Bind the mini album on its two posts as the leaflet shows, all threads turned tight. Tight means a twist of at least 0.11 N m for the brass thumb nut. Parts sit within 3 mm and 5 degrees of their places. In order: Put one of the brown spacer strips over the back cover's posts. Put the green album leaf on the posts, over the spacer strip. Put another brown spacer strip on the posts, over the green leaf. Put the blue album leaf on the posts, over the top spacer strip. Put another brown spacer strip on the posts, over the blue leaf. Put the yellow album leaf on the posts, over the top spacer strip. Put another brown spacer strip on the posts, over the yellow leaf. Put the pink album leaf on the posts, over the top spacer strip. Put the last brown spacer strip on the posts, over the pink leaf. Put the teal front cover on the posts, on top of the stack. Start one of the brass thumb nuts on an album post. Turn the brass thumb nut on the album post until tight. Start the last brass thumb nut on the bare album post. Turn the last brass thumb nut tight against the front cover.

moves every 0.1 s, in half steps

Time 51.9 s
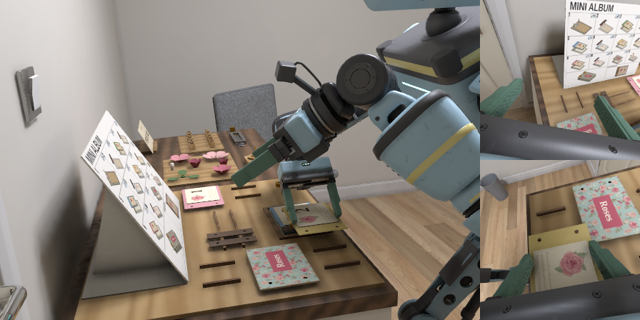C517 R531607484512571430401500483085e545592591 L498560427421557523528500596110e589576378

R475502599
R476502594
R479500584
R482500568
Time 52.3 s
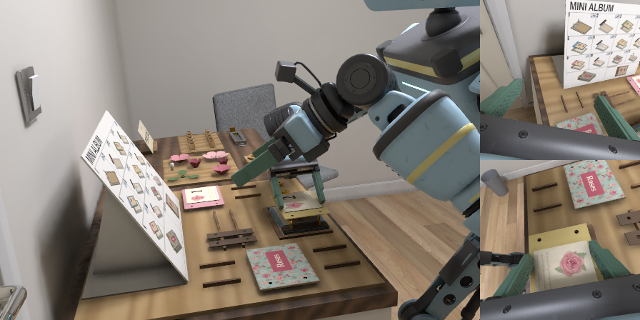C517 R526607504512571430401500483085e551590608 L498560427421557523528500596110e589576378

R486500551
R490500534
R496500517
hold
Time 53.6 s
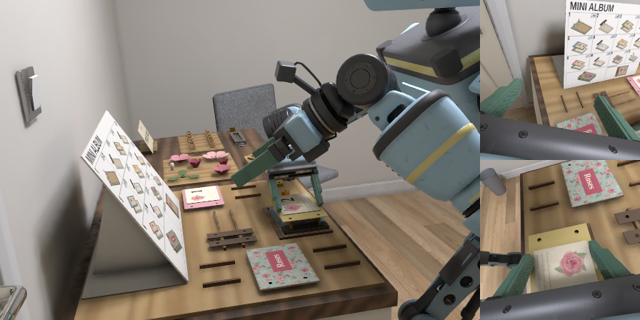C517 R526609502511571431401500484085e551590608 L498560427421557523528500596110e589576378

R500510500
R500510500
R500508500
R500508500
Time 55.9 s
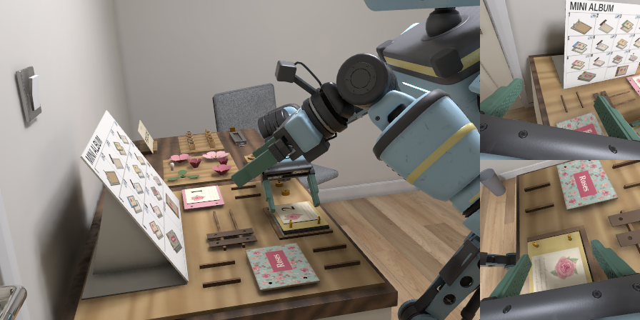C517 R521608500511571431401500484094e549589605 L498560427421557523528500596110e589576378

R411498475
R402504473
R402504473
R410504474
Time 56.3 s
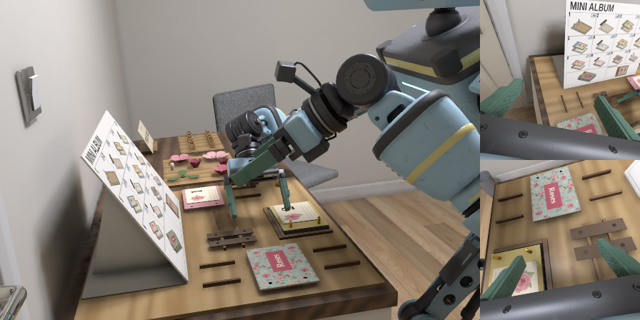C517 R501608495512571431401500484110e542585592 L498560427421557523528500596110e589576378

R420502477500502500500
R436502483
R453502487
R475502492
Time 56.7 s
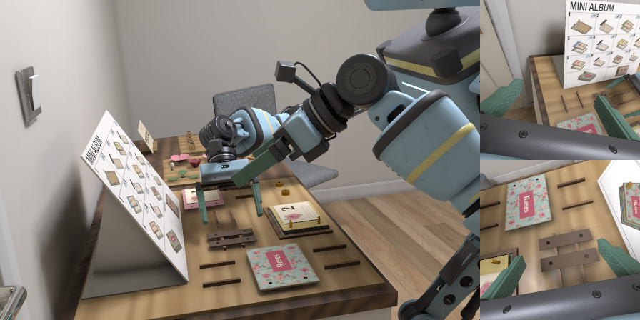C517 R487608491512571430401501484110e537580580 L498560427421557523528500596110e589576378

hold
hold
hold
R500518500
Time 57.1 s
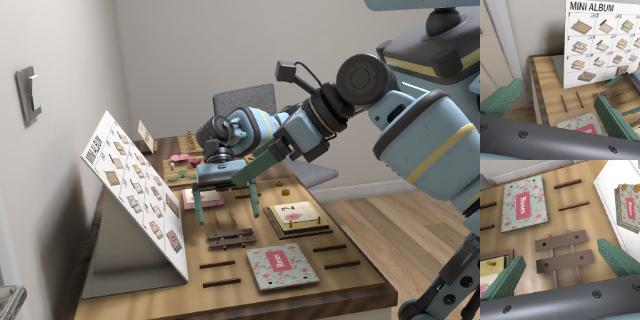C517 R486608490511571430401500484110e537579580 L498560427421557523528500596110e589576378

R498534499
R500534497
R501524498
R500518500 L500500500
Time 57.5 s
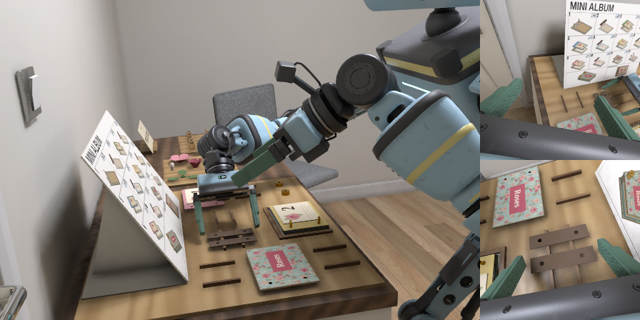C517 R486615490511571430401500485110e538582579 L498560427421557523528500596110e589576378

R500510500
hold
R500500500
R500500500499500502492
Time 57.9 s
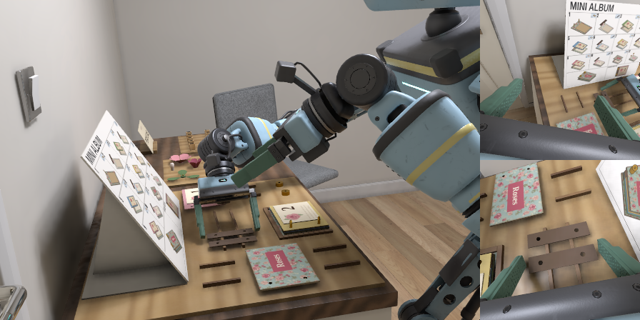C517 R486616490511571430401500485110e538583579 L498560427421557523528500596110e589576378

R500500500
R500500500500500500492
hold
hold
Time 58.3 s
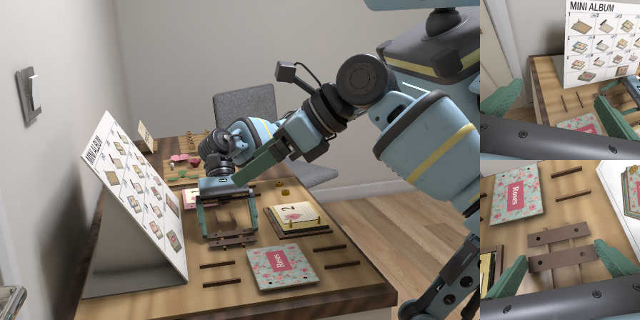C517 R486616490511571430401500484101e539583579 L498560427421557523528500596110e589576378

R500500500500500500492
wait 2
R500488500
R503474500
R517460498
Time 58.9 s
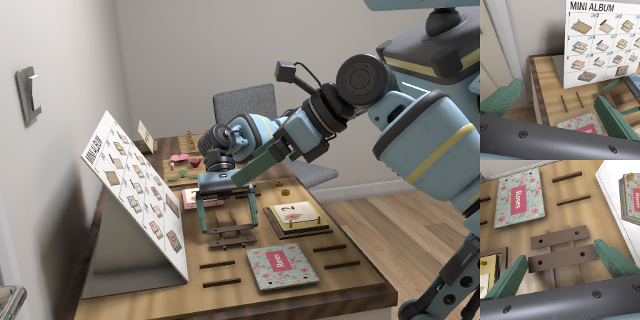C517 R486612490511571430401500485101e538582579 L498560427421557523528500596110e589576378

R538456498
R569472495
R597496493
R609506492
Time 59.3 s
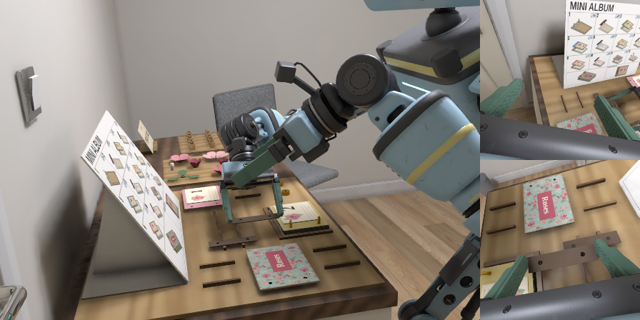C517 R503608489510571430401499485101e540584588 L498560427421557523528500596110e589576378

R607504490
R597504490
R582504493
R561502496
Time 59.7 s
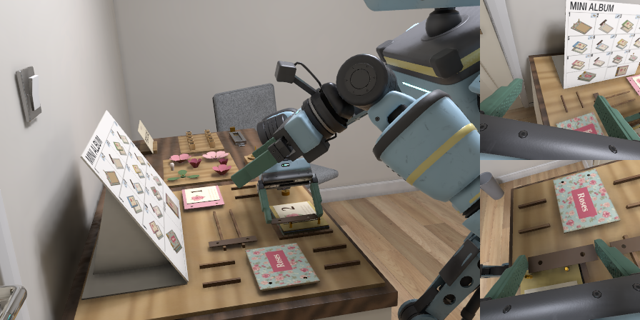C517 R523609487510571430401500485101e545589594 L498560427421557523528500596110e589576378

R541502498
R520502498
hold
hold
hold
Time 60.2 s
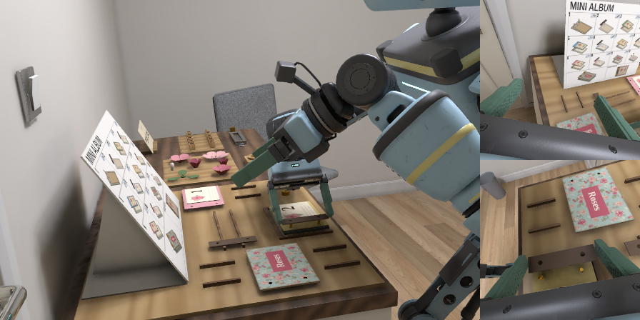C517 R527609487511571430401500484101e546591595 L498560427421557523528500596110e589576378

R503500513
R504502524
R504504524
R503504518
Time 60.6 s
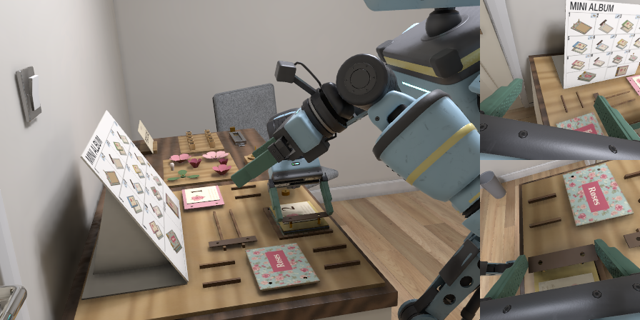C517 R527610491511571430401500484101e547591599 L498560428421557523528500596110e589576378

R502504510
R502506504
R500510500
R500512500
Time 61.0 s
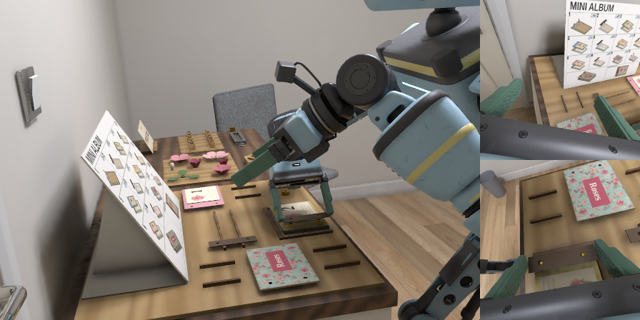C517 R527611492511571430401500484101e548591600 L498560427421557523528500596110e589576378

R500510500
R499508502
R500508500
R500506500
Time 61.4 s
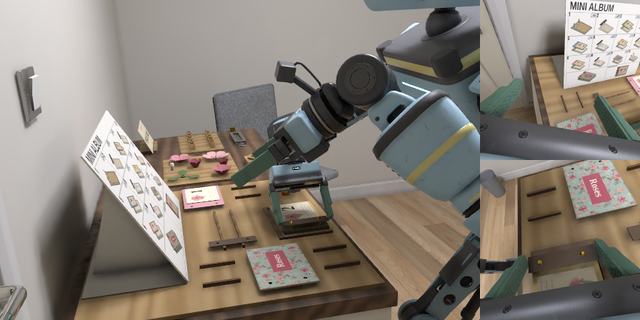C517 R527613492511571430401500484101e549592600 L498560427421557523528500596110e589576378

hold
hold
R500506500
R500510500498500499510
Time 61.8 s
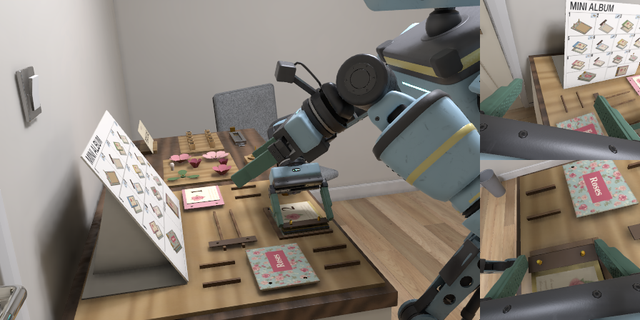C517 R527614492511571430401500484101e549592600 L498560427421557523528500596110e589576378

hold
hold
hold
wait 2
R500488500
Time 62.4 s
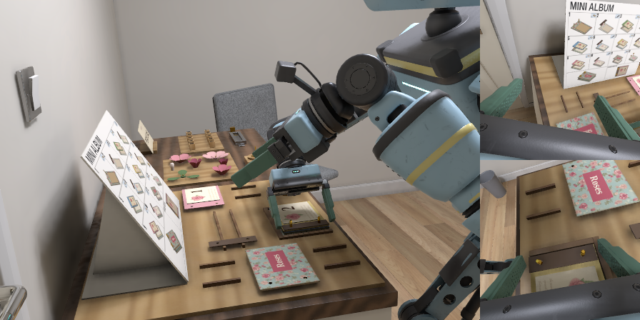C517 R527614492511570430401500484110e549593601 L498560427421557523528500596110e589576378

R496474502
R483466514
R467466530
R443480549
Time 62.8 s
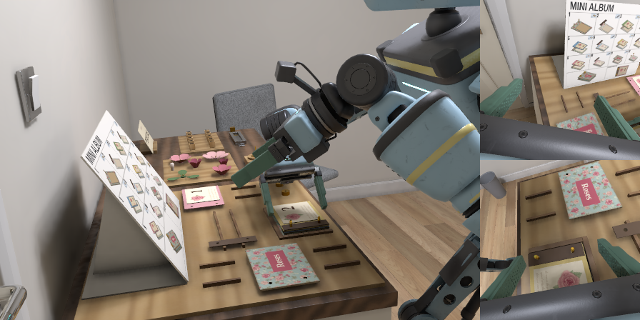C517 R522607497511570430401500484110e548589602 L498560427421557523528500596110e589576378

R426494564500500500482
R420502571
R417502571
R417502571
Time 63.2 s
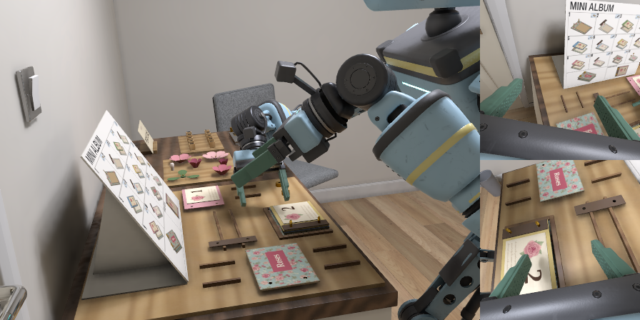C517 R504607512511570430401500484092e548585608 L498560427421557523528500596110e589576378

R420502571
R420502571
R419502573
R420502571
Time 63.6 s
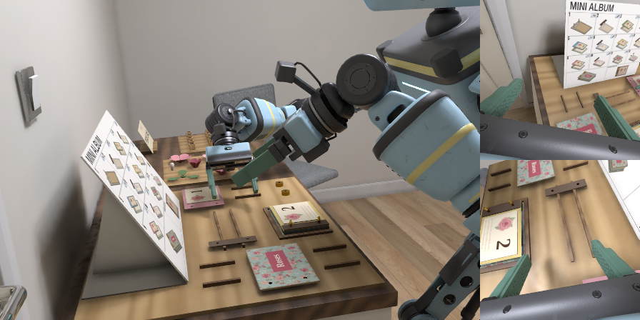C517 R486608528511570430401500484092e546581608 L498560427421557523528500596110e589576378

R418502570
R423502564
R432502560
R443502549
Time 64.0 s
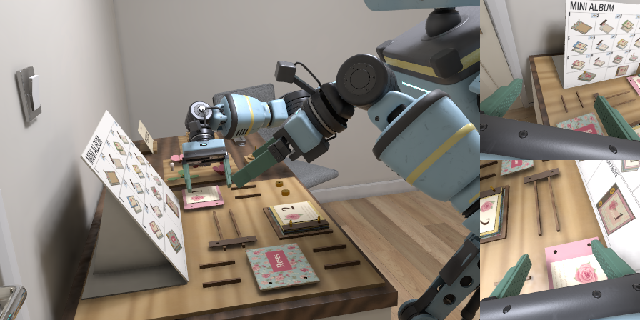C517 R471608542511570429401500484092e540574602 L498560427421557523528500596110e589576378

R458502535
R477502518
R495500506503500500500
hold
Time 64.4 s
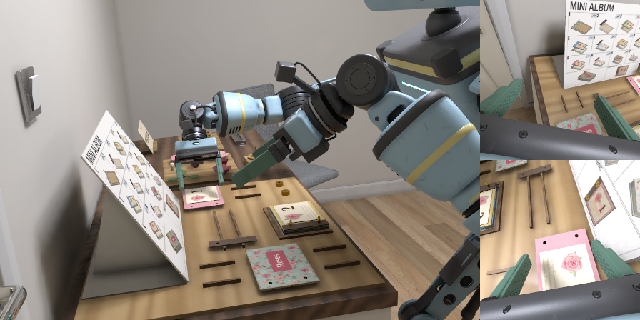C517 R467608545512571430401500484092e537570597 L498560427421557523528500596110e589576378

R500500500
R498504499
R499518494
R501530493499500502500
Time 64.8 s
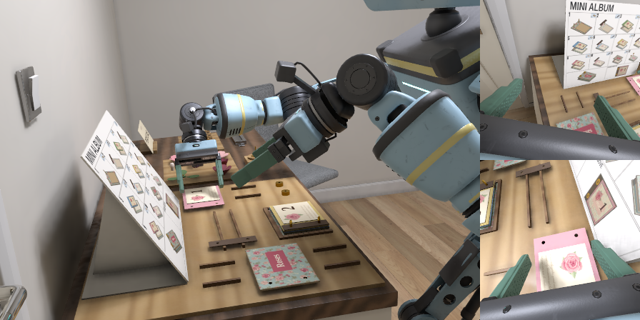C517 R467610544511571430401500484092e537570596 L498560427421557523528500596110e589576378

R502530494
R500522497
R500516500
R500510500
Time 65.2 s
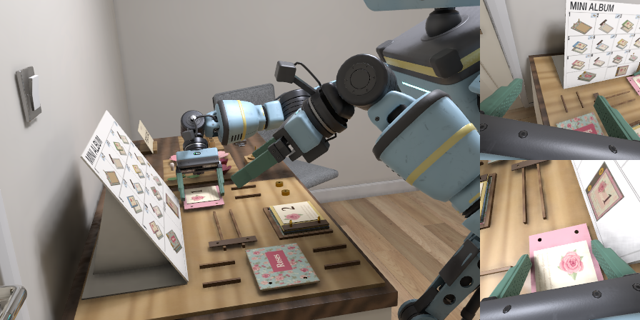C517 R467615544511570430401500484092e537572595 L498560427421557523528500596110e589576378

hold
hold
R500502500500500500492
hold
R500502500500500500492
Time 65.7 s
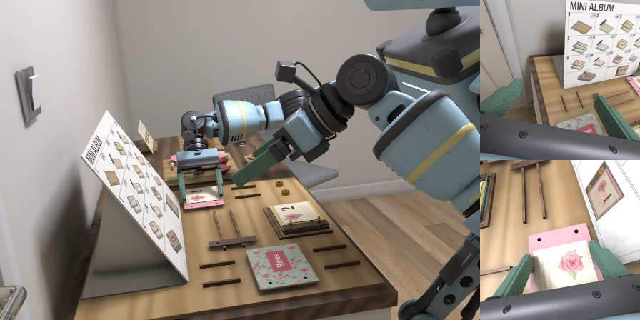C517 R467615544511570430401499484085e537573595 L498560427421557523528500596110e589576378

hold
hold
R500502500501500498492
hold
hold
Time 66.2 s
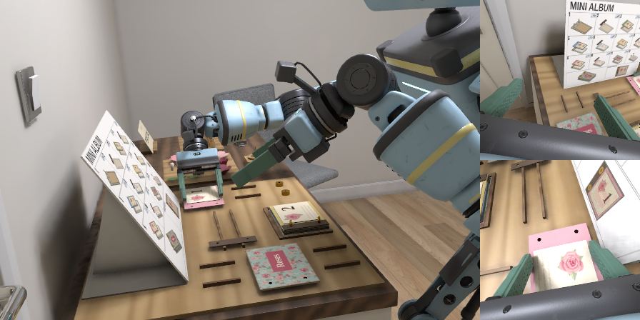C517 R467615544511570430401500484085e537572594 L498560427421557523528500596110e589576378

R500490500
R503476497
R516462487
R535460477
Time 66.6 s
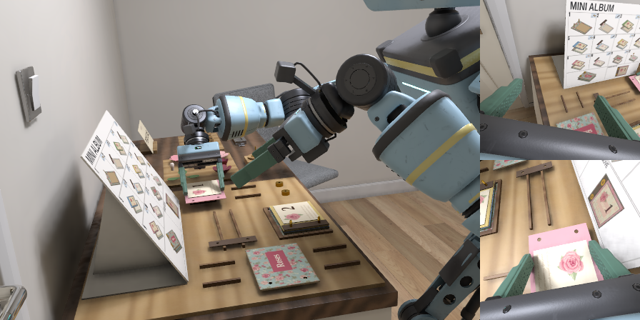C517 R469609542511571430401500484085e538572597 L498560427421557523528500596110e589576378

R559476463
R577492452
R587500445
R593500442
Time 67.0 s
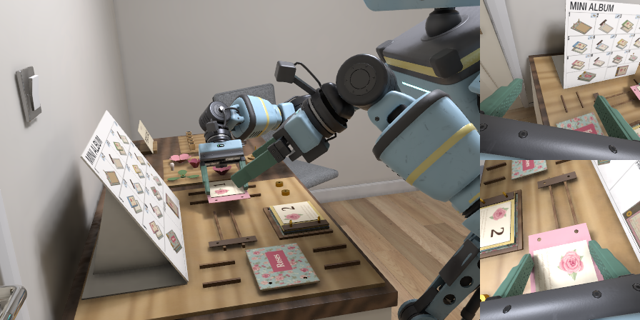C517 R486608532511571430401500485085e545579609 L498560427421557523528500596110e589576378

R594500440
R591500441
R591500441
R594502440
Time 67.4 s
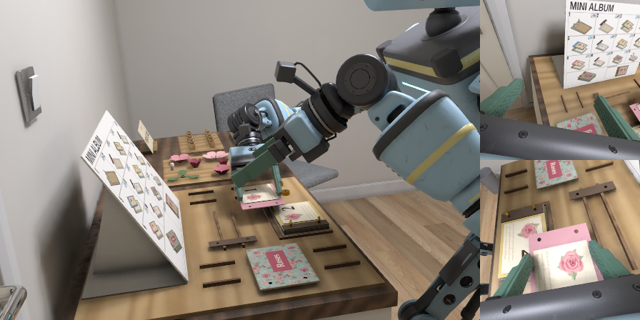C517 R507608519511571430401500484085e550584613 L498560427421557523528500596110e589576378

R585502448
R571500455
R556500464
R539500475
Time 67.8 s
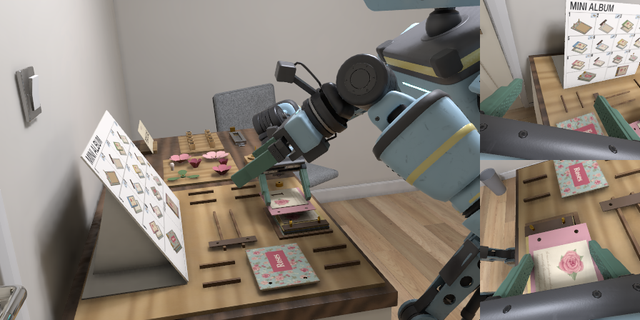C517 R521608510511571430401500484085e552587613 L498560427421557523528500596110e589576378

R520500488
R507500495
hold
hold
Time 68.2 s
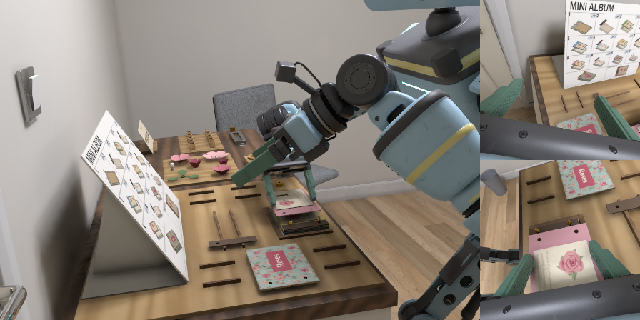C517 R523608508512571430401501484085e552588613 L498560427421557523528500596110e589576378

R506502487
R513502472
R514502467502500501500
R512502473
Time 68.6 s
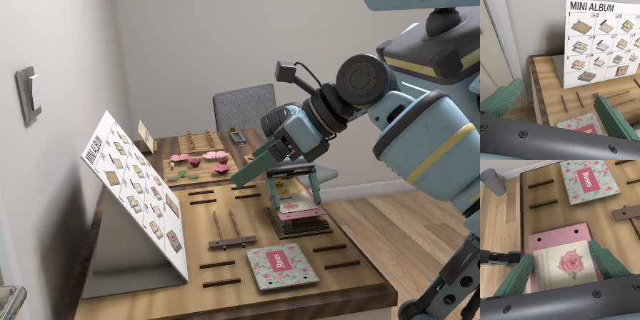C517 R525609503511571431401500484085e551589610 L498560427421557523528500596110e589576378

R507504485
R501506496
R500508500
R500510500
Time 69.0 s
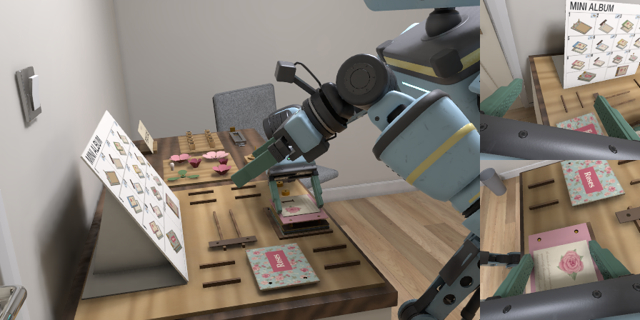C517 R526610502511571431401500484085e551590608 L498560427421557523528500596110e589576378

R500510500
R500508500
R500508500
R500506500
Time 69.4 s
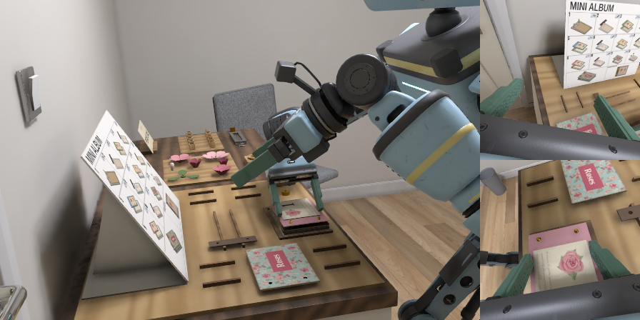C517 R526612502511571431401500484085e551591608 L498560427421557523528500596110e589576378

R500504500
hold
hold
R500498503504500501500
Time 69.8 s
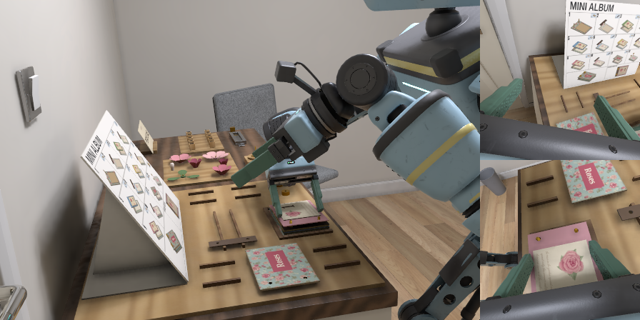C517 R526612502511571431401500484085e551591608 L498560427421557523528500596110e589576378

R500494503510502501500
R500498500509500502500
R501506498
R500504500500500500500
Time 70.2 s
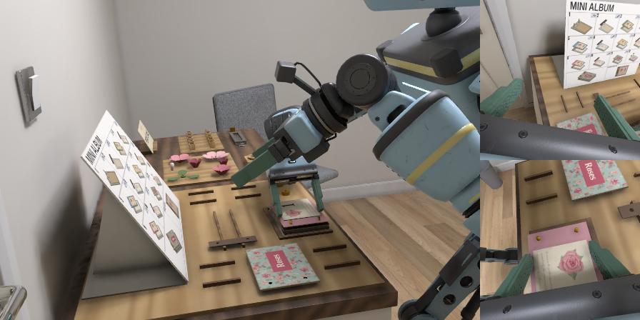C517 R526612502510575434401500484085e550589607 L498560427421557523528500596110e589576378

hold
hold
hold
R500504500
R500508500500500500510
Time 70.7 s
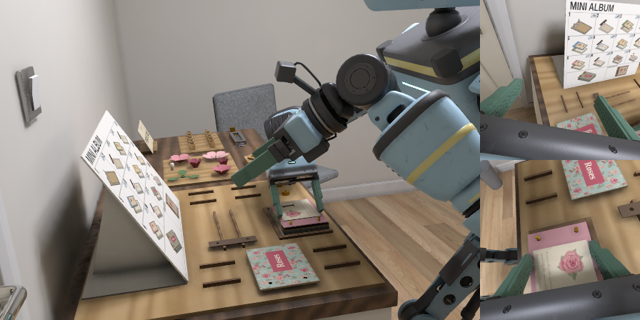C517 R526613502510575434401500485086e550590607 L498560427421557523528500596110e589576378

R500508500500500500507
hold
hold
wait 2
R500488500
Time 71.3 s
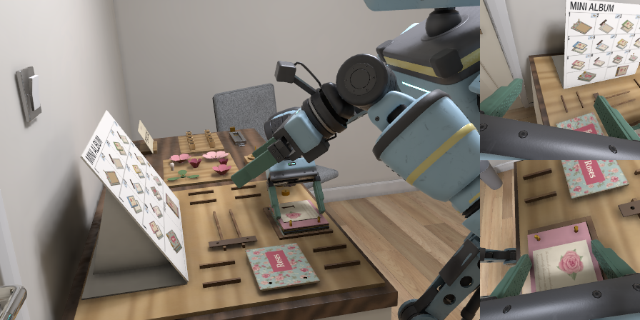C517 R526614502510575434401500485092e550590607 L498560427421557523528500596110e589576378

R497476497
R479470488
R458474475498500499518
R433486462496500499500
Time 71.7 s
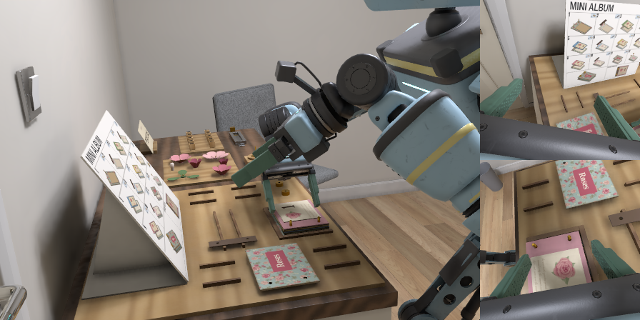C517 R521608499511574434401500485097e547587604 L498560427421557523528500596110e589576378

R415498452
R407504449497500500500
R407504449497500500500
R415502452496502502500
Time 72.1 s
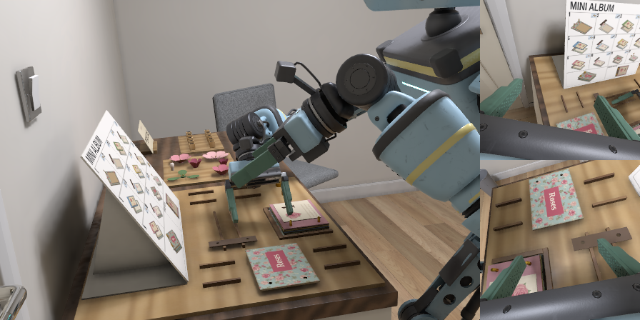C517 R502608489512572432401501484110e540584587 L498560427421557523528500596110e589576378

R424502457496502502500
R437502466497502500500
R454502474
R476502488
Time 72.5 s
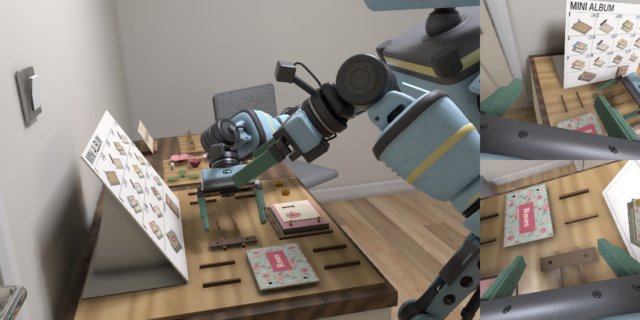C517 R488608481511571430401501485110e537579573 L498560427421557523528500596110e589576378

R491500498
hold
R500500500
R500504500
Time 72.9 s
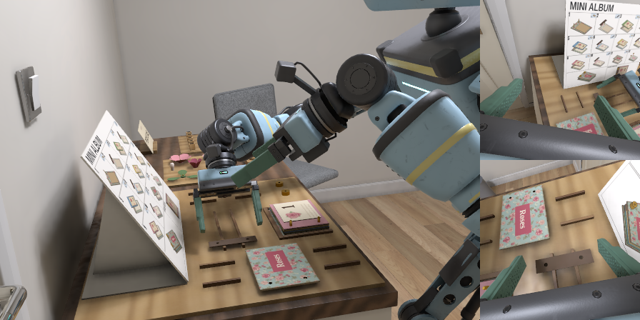C517 R487608481511571430401500485110e537579572 L498560427421557523528500596110e589576378

R501518498
R501530498500498500500
R501532498
R498526499
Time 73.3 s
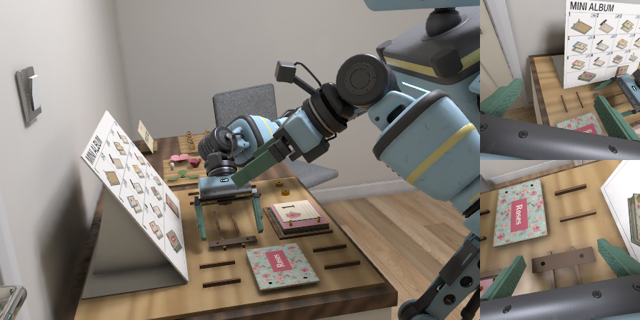C517 R487614480511571430401500484110e537581571 L498560427421557523528500596110e589576378

R500516500
R500508500
R500504500
hold
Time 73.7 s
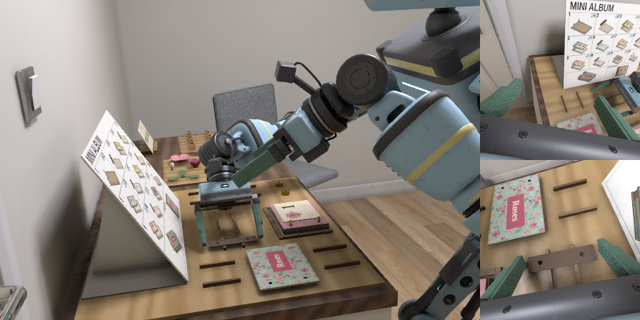C517 R487616480511571430401500484110e538581571 L498560427421557523528500596110e589576378

R500500500500500500492
hold
R500500500500500500492
hold
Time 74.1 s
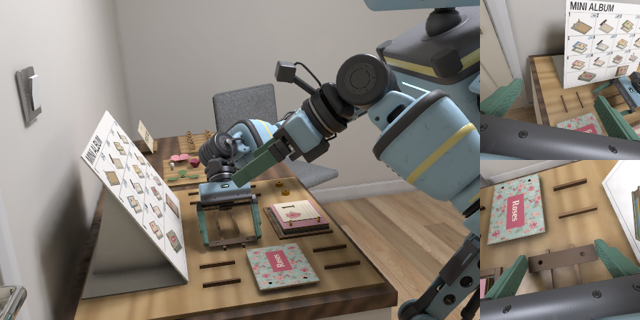C517 R487616480511571430401500484102e538581571 L498560427421557523528500596110e589576378

R500500500500500500492
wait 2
R500486500
R503472500
R516460503
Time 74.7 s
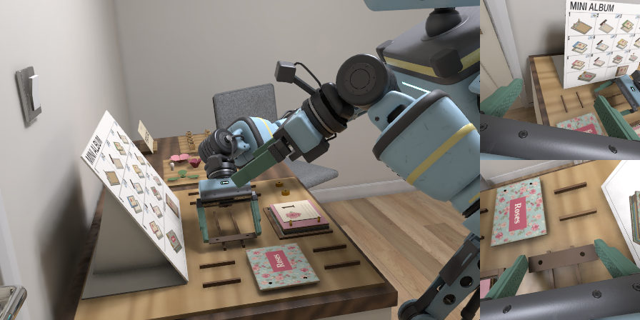C517 R487613480511571430401500484101e537580572 L498560427421557523528500596110e589576378

R538458508
R567474514
R592496517
R604504519
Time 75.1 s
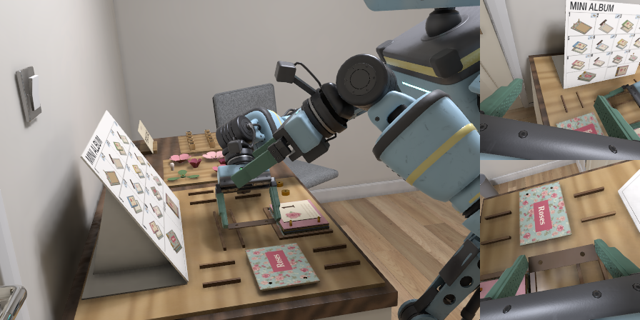C517 R501608483511571431401500485101e539583583 L498560427421557523528500596110e589576378

R605506517
R594504516e528530544
R578504513
R558502509
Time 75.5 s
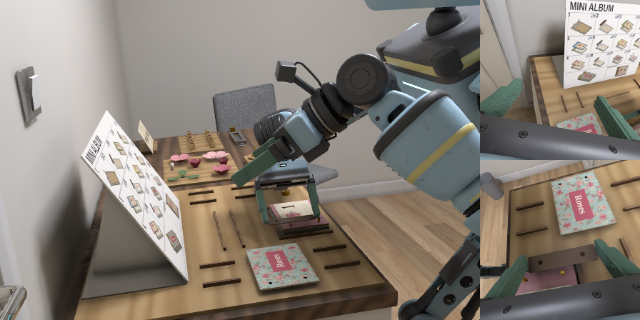C517 R521609486511571430401500484101e545590593 L498560427421557523528500596110e589576378

R539504506
R519502503
hold
R500500500
